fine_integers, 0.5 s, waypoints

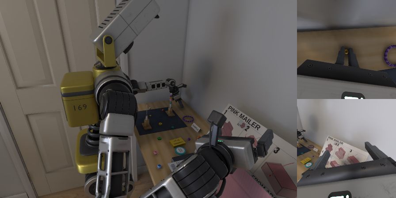R 328 -404 377, 89 45 -7, 44 -80 41, 110. L 595 387 14, 45 -15 -88, -30 -95 0, 12. Base. Camera -1 -683 648, 26 86 -44, 96 -29 0
32788,-40404,37720,-20508,-9879,-21225,11000,59471,38741,1418,29397,-4579,7334,1241,0,0,0

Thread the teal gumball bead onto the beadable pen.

32817,-40372,37740,-20509,-9881,-21224,11000,58392,36919,10092,29502,-4313,7400,0,-23,9,-2
